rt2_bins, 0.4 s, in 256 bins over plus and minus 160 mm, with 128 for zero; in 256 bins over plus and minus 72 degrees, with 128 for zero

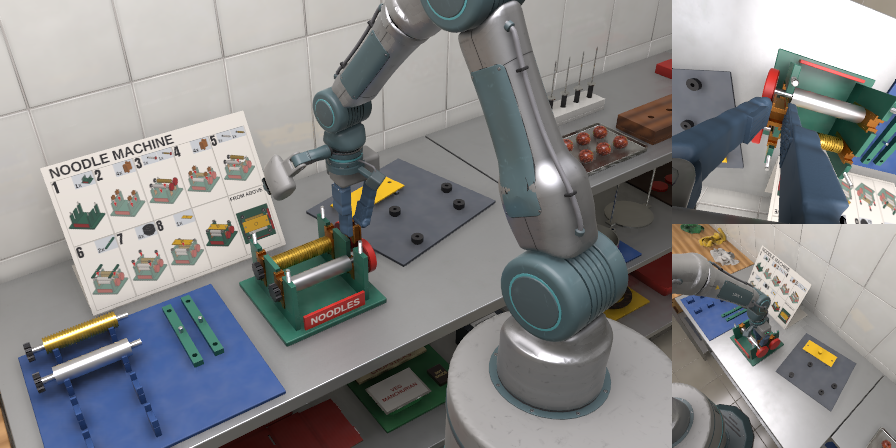R 490 -32 153, 0 -1 -100, 22 98 -1, 17. Base. Camera -326 705 928, 62 -54 -57, -68 -73 -5

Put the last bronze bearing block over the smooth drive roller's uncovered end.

0 124 137 126 128 128 129 255 128 128 128
